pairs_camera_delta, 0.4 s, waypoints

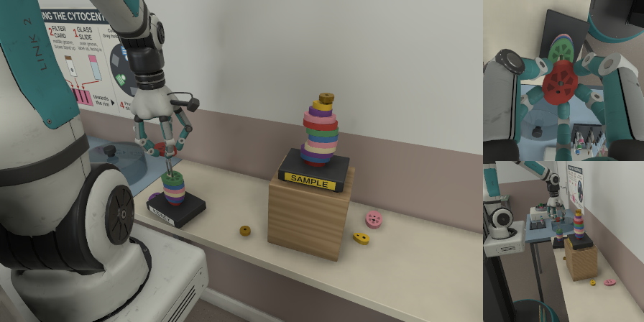R -185 -32 697, 3 85 52, -97 15 -19, 44, tips 0 -34 146, 30 -9 145, 13 18 146, -20 28 145, -32 -11 146. Camera 523, -3 -86 -51

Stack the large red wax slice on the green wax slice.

position x=+2 y=+10 z=+7 grip=-15 thumb thumb_x=+0 thumb_y=+11 thumb_z=-4 index index_x=-15 index_y=+1 index_z=-6 middle middle_x=-12 middle_y=-12 middle_z=-9 ring ring_x=+7 ring_y=-14 ring_z=-5 little little_x=+18 little_y=+8 little_z=-7
